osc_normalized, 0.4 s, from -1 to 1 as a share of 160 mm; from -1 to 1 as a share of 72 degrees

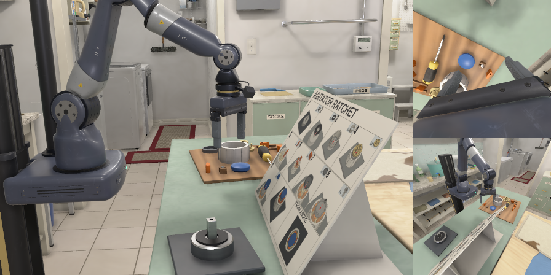R 494 -94 997, 1 0 -100, -65 -76 0, 103. Base. Camera 377 -1206 1269, 5 97 -23, 100 -6 -3

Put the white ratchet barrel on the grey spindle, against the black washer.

[0.125, 0.656, -0.012, 0.003, 0.003, -0.001, -1.00, 0.000, 0.000, 0.000]
